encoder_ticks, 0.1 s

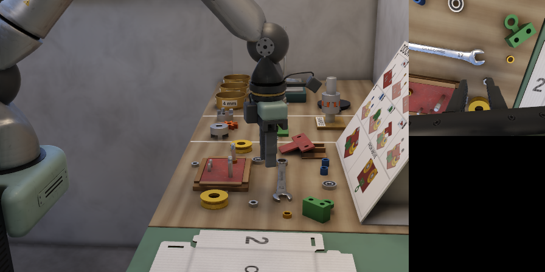R joints 64 38 -22 103 20 43 -22, 127 -511 92, 0 0 -100, -97 -26 0, 31. Torso joints 525. Camera -811 -531 459, 94 14 -32, 14 -99 -4
2772,2478,1795,3220,2277,2539,1803,31,525

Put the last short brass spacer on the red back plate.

2840,2509,1800,3177,2281,2549,1746,31,525
